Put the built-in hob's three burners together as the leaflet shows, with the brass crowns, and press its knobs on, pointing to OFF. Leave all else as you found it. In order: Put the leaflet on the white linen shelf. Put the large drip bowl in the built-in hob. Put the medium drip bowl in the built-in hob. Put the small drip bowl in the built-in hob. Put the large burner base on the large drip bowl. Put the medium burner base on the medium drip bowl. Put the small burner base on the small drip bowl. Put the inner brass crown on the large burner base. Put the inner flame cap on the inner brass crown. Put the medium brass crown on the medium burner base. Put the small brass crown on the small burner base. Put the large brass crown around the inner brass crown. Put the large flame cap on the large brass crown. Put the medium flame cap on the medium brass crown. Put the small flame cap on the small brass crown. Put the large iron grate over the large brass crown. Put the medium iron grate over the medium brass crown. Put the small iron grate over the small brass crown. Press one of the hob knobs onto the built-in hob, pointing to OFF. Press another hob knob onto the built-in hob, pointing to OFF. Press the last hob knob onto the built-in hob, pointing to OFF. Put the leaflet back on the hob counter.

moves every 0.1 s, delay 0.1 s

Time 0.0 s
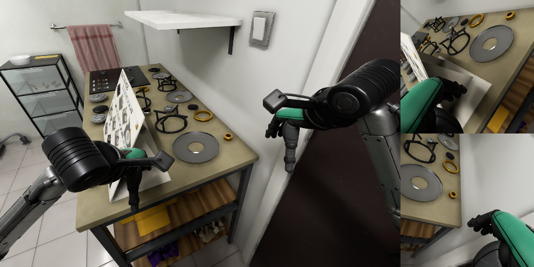C537 R546572329500600500499500600096t515488623i521606624m504606625r487607622l472604602e590586267 L464589314500600499502499400096t515512623i521394624m504394625r487393622l472396602e402588256

hold
B500502499
B498506498
B496513496
B495520493
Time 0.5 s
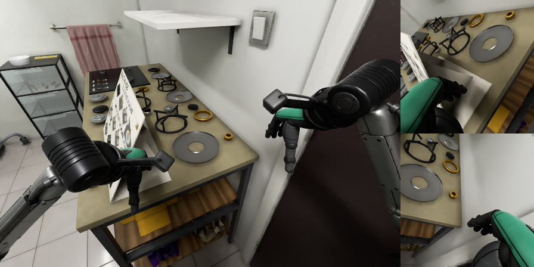C537 R546572328500600499499501600096t515488623i521606624m504606625r487607622l472604602e589585267 L464589314500600499502499400096t515512623i521394624m504394625r487393622l472396602e401588256

B494527491
B492532489
B490537487
B489541485
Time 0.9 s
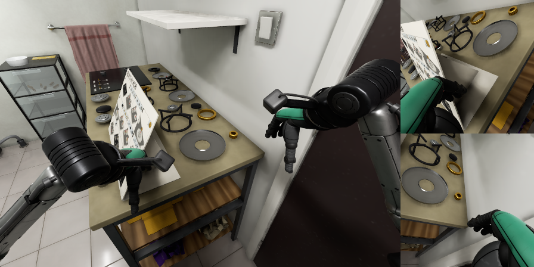C537 R546572329500600499499501600096t515488623i521606624m504606625r487607622l472604602e590585267 L464589314500600499502499400096t515512623i521394624m504394625r487393622l472396602e402588256

B489546484
B488549483
B487552482
L499500500 B487554482
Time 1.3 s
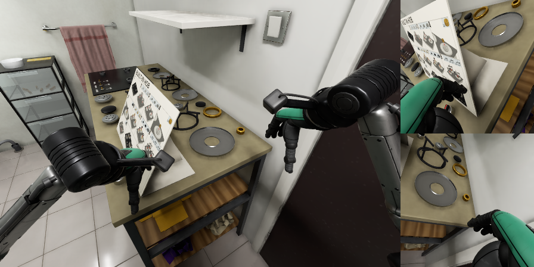C537 R546572329500600500499500600096t515488623i521606624m504606625r487607622l472604602e590586267 L464589314500600499502499400096t515512623i521394624m504394625r487393622l472396602e402588256

B487555481
B487555481
B487554481
B487553482
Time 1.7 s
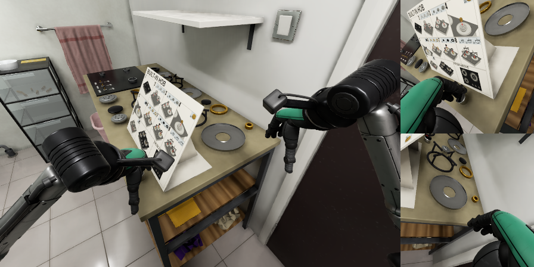C537 R546572329500600500499500600096t515488623i521606624m504606625r487607622l472604602e590586267 L464589314500600499502499400096t515512623i521394624m504394625r487393622l472396602e402588256

B487550483
B488547484
B489543485
B490539486
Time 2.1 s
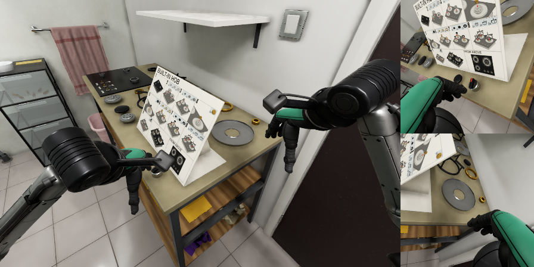C537 R546572329500600500499500600096t515488623i521606624m504606625r487607622l472604602e591586267 L464589314500600499502499400096t515512623i521394624m504394625r487393622l472396602e402588257

B492534488
B493529490
B494523493
B496516495
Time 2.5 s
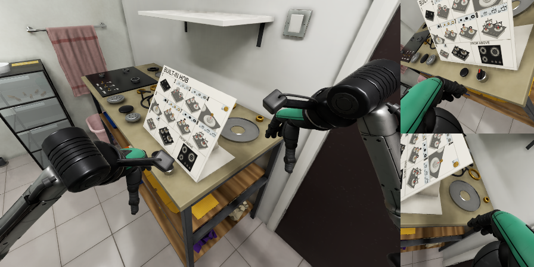C537 R546572329500600500499500600096t515488623i521606624m504606625r487607622l472604602e591586267 L464589314500600499502499400096t515512623i521394624m504394625r487393622l472396602e402588256

B498509497
B499504498
B500504497
B501509493
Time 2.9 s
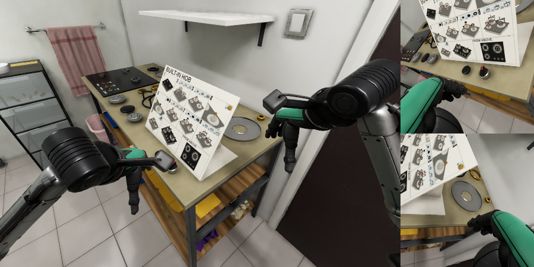C537 R546572329500600500499500600096t515488623i521606624m504606625r487607622l472604602e590586267 L464589314500600499502499400096t515512623i521394624m504394625r487393622l472396602e401588256

B502516488
B502522483
B503528479
B504533475
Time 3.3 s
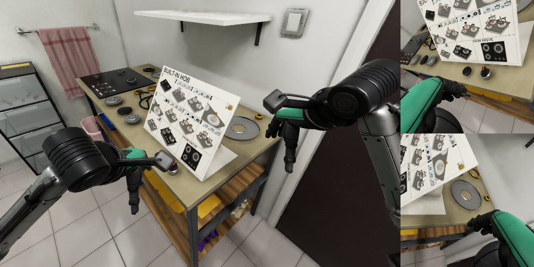C537 R546572329500600500499500600096t515488623i521606624m504606625r487607622l472604602e590586267 L464589314500600499502499400096t515512623i521394624m504394625r487393622l472396602e402588256

B505538471
B505542467
B506547463
B506551460
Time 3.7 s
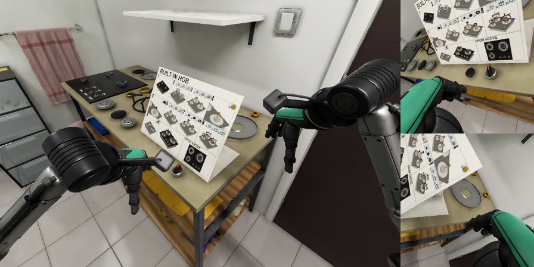C537 R546572329500600500499500600096t515488623i521606624m504606625r487607622l472604602e590586267 L464589314500600499502499400096t515512623i521394624m504394625r487393622l472396602e402588256

B507556457
B508559454
B509562452
B509564450
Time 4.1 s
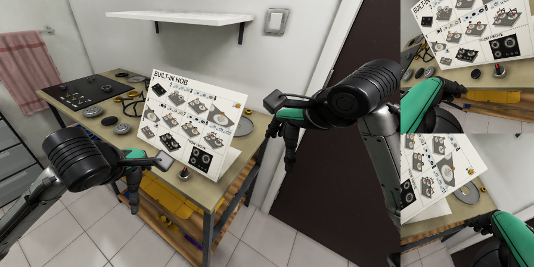C537 R546572329500600500499500600096t515488623i521606624m504606625r487607622l472604602e590586267 L464589314500600499502499400096t515512623i521394624m504394625r487393622l472396602e402588257

B509566449
B509567448
B509568447
B510569446
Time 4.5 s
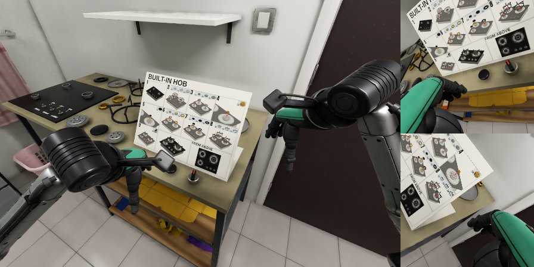C537 R546572329500600500499500600096t515488623i521606624m504606625r487607622l472604602e590586267 L464589314500600499502499400096t515512623i521394624m504394625r487393622l472396602e402588257

B510569446
B510568447
B509567448
B509565450
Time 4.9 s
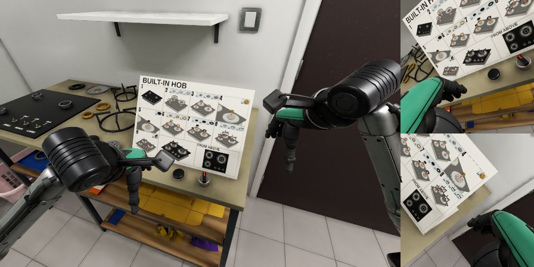C537 R546572329500600500499500600096t515488623i521606624m504606625r487607622l472604602e590586267 L464589314500600499502499400096t515512623i521394624m504394625r487393622l472396602e402588256

B508563451
B508560453
B508557456
B507553459
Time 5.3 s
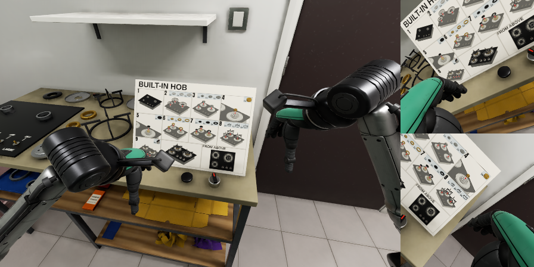C537 R546572329500600500499500600096t515488623i521606624m504606625r487607622l472604602e591586267 L464589314500600499502499400096t515512623i521394624m504394625r487393622l472396602e402588257

B506550461
B506545465
B505540469
B504535473
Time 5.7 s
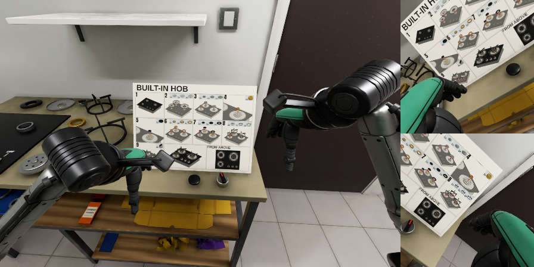C537 R546572329500600500499500600096t515488623i521606624m504606625r487607622l472604602e591586267 L464589314500600499502499400096t515512623i521394624m504394625r487393622l472396602e402588256

R502500500 B503530476
B503525481
B502519486
B501513490
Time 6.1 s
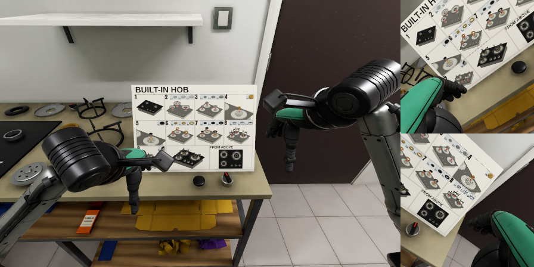C537 R546572329500600500499500600096t515488623i521606624m504606625r487607622l472604602e591586267 L464589314500600499502499400096t515512623i521394624m504394625r487393622l472396602e403588256

B500507494
hold
hold
hold
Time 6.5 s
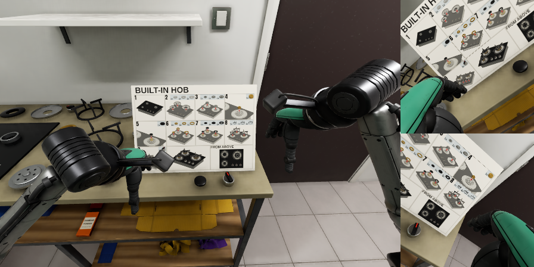C537 R546572329500600500499500600096t515488623i521606624m504606625r487607622l472604602e590586267 L464589314500600499502499400096t515512623i521394624m504394625r487393622l472396602e402588256

hold
hold
hold
hold
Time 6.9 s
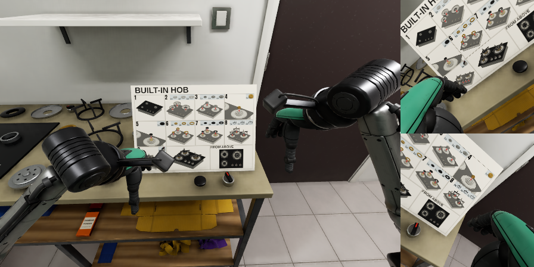C537 R546572329500600500499500600096t515488623i521606624m504606625r487607622l472604602e590586267 L464589314500600499502499400096t515512623i521394624m504394625r487393622l472396602e402588256

hold
R500489500e506489507 L500488500
R500477500e515474514 L500475500e501488518
R500465499e523457518 L501462500e496474528
R500456499e525447519 L501454500e486453534
